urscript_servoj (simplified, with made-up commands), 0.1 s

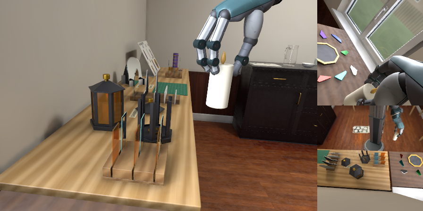R joints -50 40 123 -25 0, 383 411 1068, 7 8 -99, 64 76 10, 30, tips 15 25 124, 21 69 125, 4 71 125. Torso joints 868. Base. Camera 301 790 1123, 45 -83 -33, -87 -49 5
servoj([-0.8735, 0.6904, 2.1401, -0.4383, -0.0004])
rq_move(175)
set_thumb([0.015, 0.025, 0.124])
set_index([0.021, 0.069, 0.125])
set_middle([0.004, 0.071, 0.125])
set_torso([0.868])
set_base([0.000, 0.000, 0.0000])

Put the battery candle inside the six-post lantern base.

servoj([-0.8738, 0.6910, 2.1381, -0.4364, -0.0006])
rq_move(215)
set_thumb([0.016, 0.041, 0.120])
set_index([0.020, 0.059, 0.122])
set_middle([0.004, 0.065, 0.123])
set_base([-0.005, 0.000, -0.0184])
